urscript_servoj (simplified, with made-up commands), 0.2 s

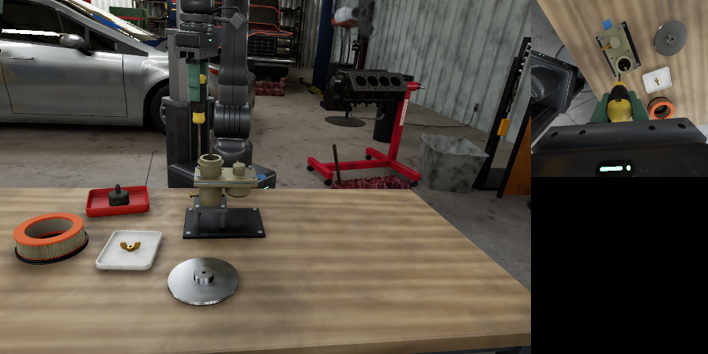R joints 48 11 80 0 89 -75, 278 -335 296, 0 0 -100, 46 -89 0, 32. Torso joints 385. Base. Camera 863 -846 439, -56 73 -39, 77 63 7
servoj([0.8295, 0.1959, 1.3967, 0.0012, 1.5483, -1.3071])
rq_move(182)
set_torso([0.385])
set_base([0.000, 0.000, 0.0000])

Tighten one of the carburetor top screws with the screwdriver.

servoj([0.8282, 0.1933, 1.4052, 0.0012, 1.5420, -0.7911])
rq_move(204)
